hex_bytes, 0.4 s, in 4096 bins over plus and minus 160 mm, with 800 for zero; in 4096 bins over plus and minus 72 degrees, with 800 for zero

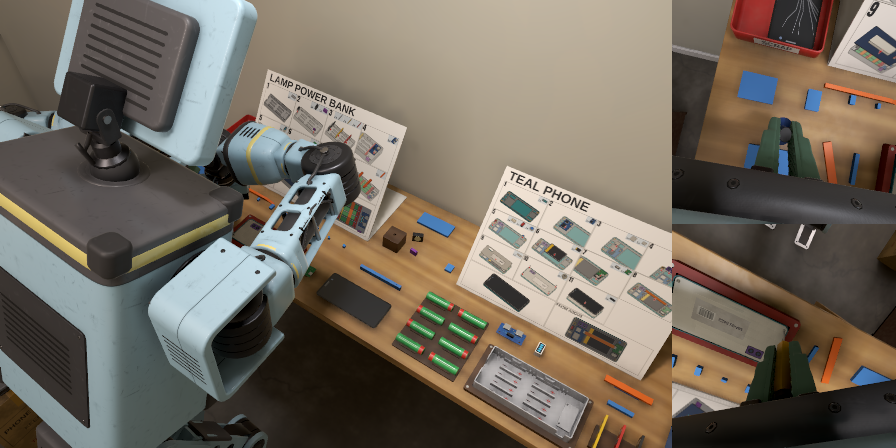R -267 983 910, -1 100 0, -100 -1 -7, 13. L -388 989 1085, 25 90 35, 81 0 -58, 10. Base. Camera 1075, -1 75 67, 100 1 0

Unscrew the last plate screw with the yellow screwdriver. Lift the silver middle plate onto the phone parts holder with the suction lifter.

8117E77857FC7FC839FFD800800800800800800FF8800800800
